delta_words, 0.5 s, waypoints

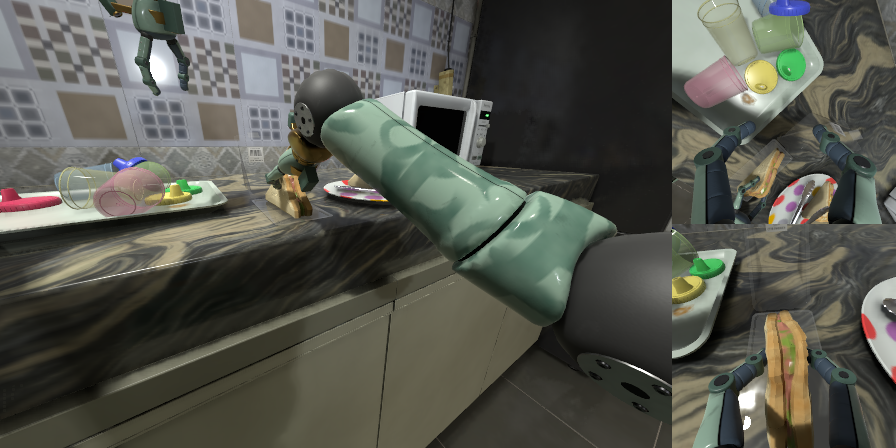R -79 61 365, -42 53 74, 87 0 50, 17, tips 0 -14 97, 0 14 97. L -256 -86 398, -19 93 32, 19 -29 94, 46, tips 0 29 97, 0 -28 97. Camera 103, 0 33 94, 100 0 0

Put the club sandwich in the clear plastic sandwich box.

R down 1 tipaway 0 open 9t500495500i500505500 L right 0 open 1t500500500i500500500
